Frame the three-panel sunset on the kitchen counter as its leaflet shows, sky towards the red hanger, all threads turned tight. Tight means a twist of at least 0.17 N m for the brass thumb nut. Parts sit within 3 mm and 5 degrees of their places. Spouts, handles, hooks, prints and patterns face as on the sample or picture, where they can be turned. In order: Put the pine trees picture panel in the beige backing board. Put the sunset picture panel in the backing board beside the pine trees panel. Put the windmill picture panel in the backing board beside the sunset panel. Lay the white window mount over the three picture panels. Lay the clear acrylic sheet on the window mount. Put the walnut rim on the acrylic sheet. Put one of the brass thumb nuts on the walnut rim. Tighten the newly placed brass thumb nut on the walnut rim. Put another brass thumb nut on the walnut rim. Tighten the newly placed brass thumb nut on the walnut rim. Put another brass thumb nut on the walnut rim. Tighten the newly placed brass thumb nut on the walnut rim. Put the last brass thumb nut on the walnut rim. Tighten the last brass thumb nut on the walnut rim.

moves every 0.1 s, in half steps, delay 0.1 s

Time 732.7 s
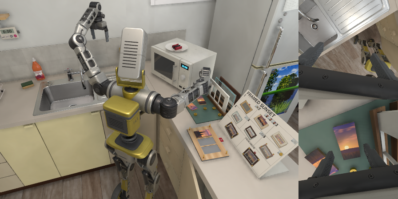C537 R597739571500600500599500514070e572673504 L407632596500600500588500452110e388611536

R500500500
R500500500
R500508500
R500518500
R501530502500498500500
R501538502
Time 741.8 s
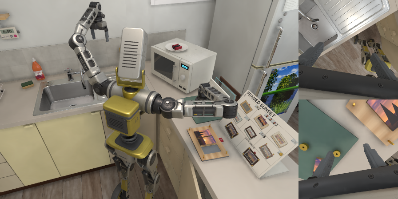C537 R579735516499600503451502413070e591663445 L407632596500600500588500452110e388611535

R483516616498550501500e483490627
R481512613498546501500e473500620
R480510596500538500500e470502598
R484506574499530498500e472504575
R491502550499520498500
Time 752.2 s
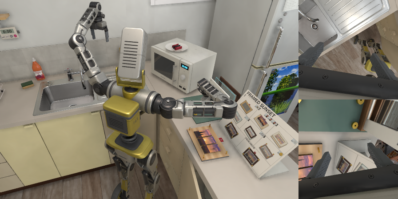C537 R605722516551586501565461566087e592667444 L407632596500600500588500452110e388611535

R514490592468432477500
R514492594467434475500e493480575
R514494592466436476500
R513492590466440476500
R512496578469450479500
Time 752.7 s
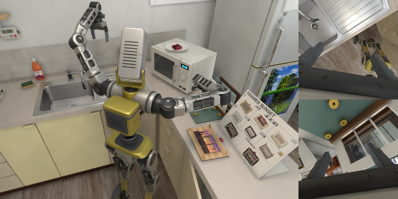C537 R609720542565575512505481598087e591662465 L407632596500600500588500452110e388611535

R509500561475462482500
R507500541482474488500
R504500524491484493500
R502500510497492497500
R501500502
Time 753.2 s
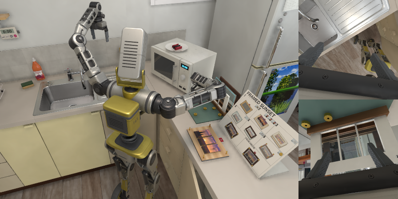C537 R611719554570570517476500597087e588661477 L407632596500600500588500452110e388611536

hold
hold
R505504502
R510512502
R519522505
R527528508
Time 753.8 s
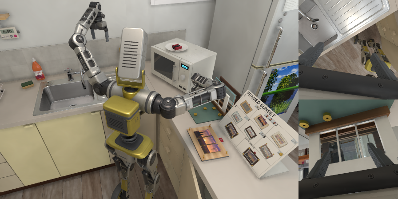C537 R613721555570570517476500597087e587662477 L407632596500600500588500452110e388611536

R529530507
R528528505
R524524505
R519520505
R512512503
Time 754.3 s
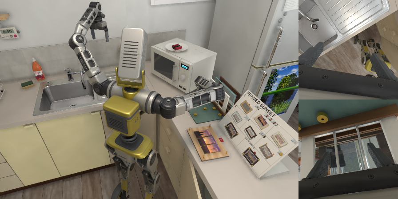C537 R620728557570570517476500597087e587666479 L407632596500600500588500452110e388611536

R508508503
hold
hold
R498500501500500500460
R500500500500500500460
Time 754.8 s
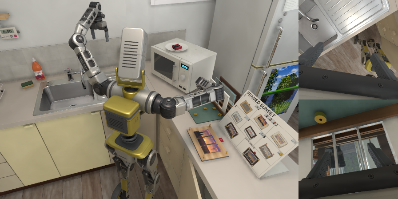C537 R621730557570570517476500597084e587667480 L407632596500600500588500452110e388611536

R500500500500500500460
R500500500500500500490
R500500500500500500490
R500500500500500500490
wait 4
R500494500
R500488500
R500476500
R500466500
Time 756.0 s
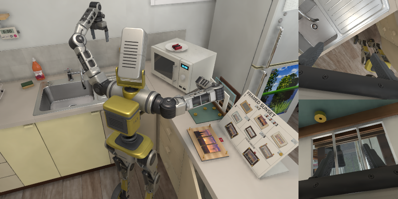C537 R621729557570570517476500597068e587666480 L407632596500600500588500452110e388611536

R499458498
R499458498
R500468500
R501480502
R500490500
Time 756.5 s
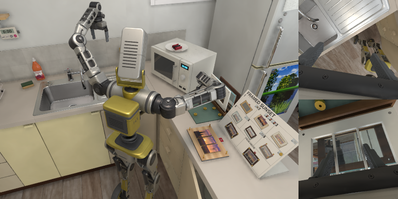C537 R621719557570570517476500597068e587662478 L407632596500600500588500452110e388611536

hold
hold
hold
R496498495502500506500
R491496489506502515500
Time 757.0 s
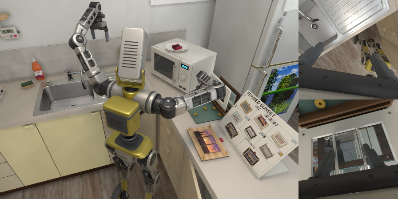C537 R621718557569570517476500597068e587662478 L407632596500600500588500452110e388611536

R483490475512504528500
R476486460515506539500
R471480443519506555500
R469476428523506564500
R473474412522504567500
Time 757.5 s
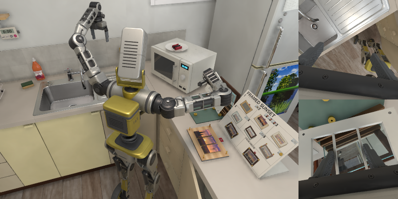C537 R615714546542587526485478596068e591662463 L407632596500600500588500452110e388611536

R477478401520502566500
R479486391514498562500
R481498384509496555500
R477512381503492547500
R470520380496490541500
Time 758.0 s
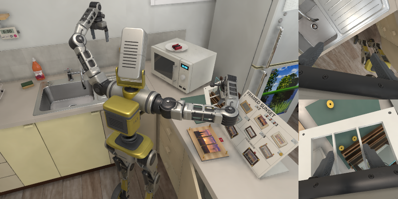C537 R609710518491591540502460592068e589668432 L407632596500600500588500452110e388611536

R464524381492490536500
R457528381489490535500
R455528380487492532500e462522436
R452526379485492530500e459524439
R451522377484492529500e455524441
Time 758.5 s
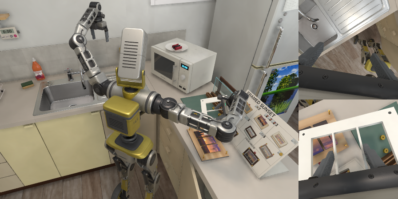C537 R598716486460586531506468595068e580673412 L407632596500600500588500452110e388611536

R451520377483494527500
R451518377480496524500
R454514378479496522500e453490453
R457510379479496522500e454460454
R458508383480498519500e456440464
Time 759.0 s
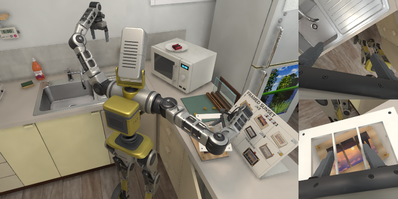C537 R585721454440578517508485598068e567676397 L407632596500600500588500452110e387611536

R465506399480498515500e466438476
R474504420483498512500e475442487
R483502446489498509500e484460494
R490500467493500505500e493476499
R496500485
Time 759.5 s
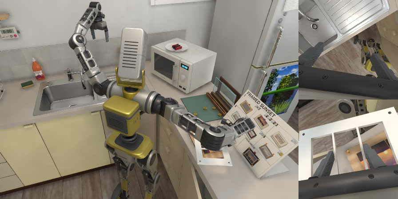C537 R577722433431572506508499600068e558662391 L407632596500600500588500452110e388611536

hold
R500500500
hold
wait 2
B501500505
B501500519
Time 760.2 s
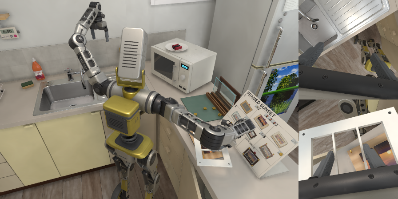C537 R577722431431572506508500600068e557661390 L407632596500600500588500452110e387611535

B501500537
R499500503 L497500499 B501500551
B502500559
R501500502 L497500499 B502500559
B501500552
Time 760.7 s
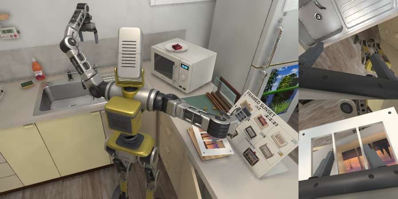C537 R582722452431572494491500600068e568661406 L387632585500600500595500467110e379611524

L500500500 B501500538
B500500519
R501500497 L503500503
hold
R499500498
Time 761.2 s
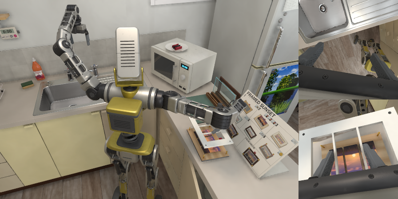C537 R583722463432572487482500598068e575661419 L376632578500600500597500476110e373611514

hold
hold
hold
R500506500
R500514500e506492508
R503530501e512486517
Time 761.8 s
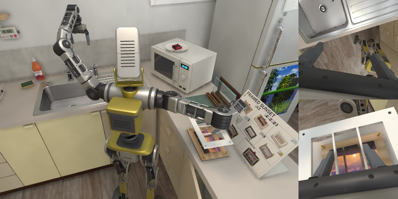C537 R583723463431572488482500598068e575661418 L376632578500600500597500476110e373611515

R503544503
R503554503
R503558501
R501548502500498500500
R501534502
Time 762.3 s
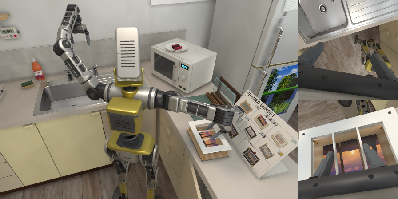C537 R583736463431571488482500598068e579661423 L376632578500600500597500476110e373611515

R500522500
R500512500
hold
hold
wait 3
R501500497
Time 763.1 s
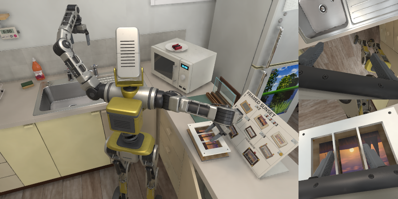C537 R583740464431572487481500598068e581662425 L376632578500600500597500476110e373611515

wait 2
R499500498
hold
R500500500
hold
R501504502
R501506502
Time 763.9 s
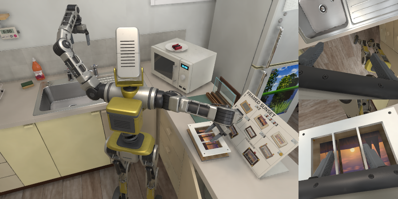C537 R584740463431572487481500598068e581662425 L376632578500600500597500476110e373611515

R500506500
R500506500
R500508500
R500508500
R500506500
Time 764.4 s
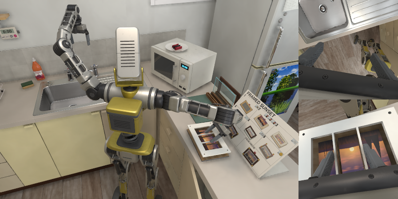C537 R584742463431572487481500598068e581662426 L376632578500600500597500476110e373611515

R500506500
hold
R500502500
hold
hold
R499500503
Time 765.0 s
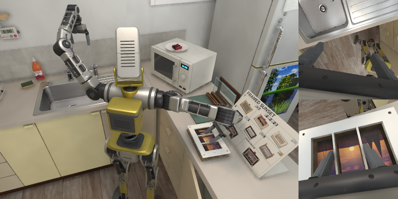C537 R584743463431571487481500598068e582662427 L376632578500600500597500476110e373611515

R499502503
R498502501
R499502498
R500502496
R503502497
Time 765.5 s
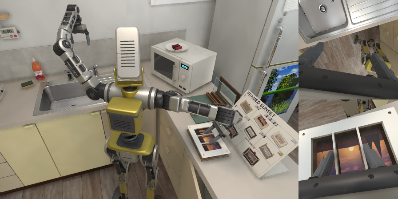C537 R583743463431572487481500598068e582662427 L376632578500600500597500476110e373611515

R502502499
R503504501
hold
R498502501
R497506499
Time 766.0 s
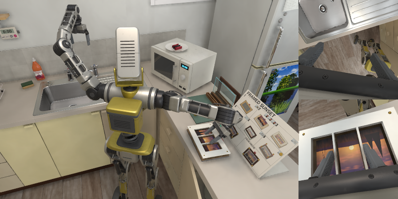C537 R584744463431571487481500598068e582663427 L376632578500600500597500476110e373611515

R499512498
R500514500
R500516500
hold
R500506500499500498510
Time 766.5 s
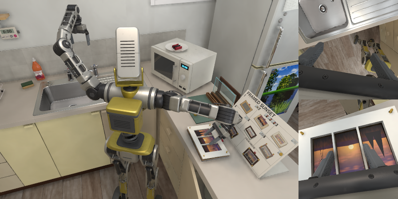C537 R584747463431571488481499598068e583663428 L376632578500600500597500476110e373611515

hold
hold
hold
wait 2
R500496500
R500490500500502500500
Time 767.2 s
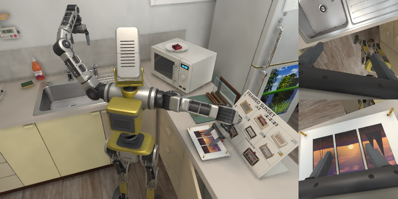C537 R584747463431571487481500598078e583663429 L376632578500600500597500476110e373611515

R499480503498504501500
R499470509496508500460
R503460523492518501460
R504452535484530503460
R506450550474542505482e505504507
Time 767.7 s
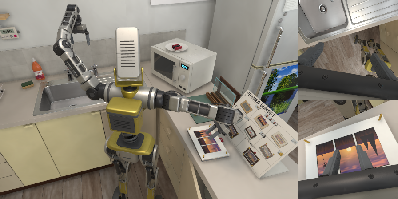C537 R584739467430570490492505600038e582662427 L376632578500600500597500476110e373611515

R506450560467554505500
R509452570463560505500
R509456572457564507500
R510460574456564508500
R512462573455564506500
